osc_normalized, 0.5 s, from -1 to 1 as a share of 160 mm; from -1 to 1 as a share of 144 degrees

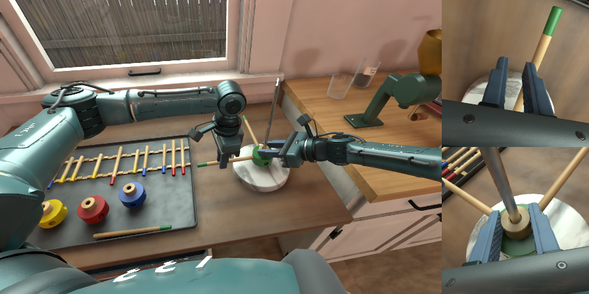R 569 60 103, 18 87 -46, 98 -20 0, 30. L 470 165 107, -4 7 -100, 80 60 2, 18. Base. Head 21 45. Camera 105 29 555, 66 25 -71, 36 -93 0

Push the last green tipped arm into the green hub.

[-0.007, 0.004, 0.000, 0.001, 0.000, -0.155, 0.63, -0.743, 0.524, 0.032, 0.077, 0.051, -0.026, 0.68, 0.000, 0.000, 0.000, 0.000, 0.000]
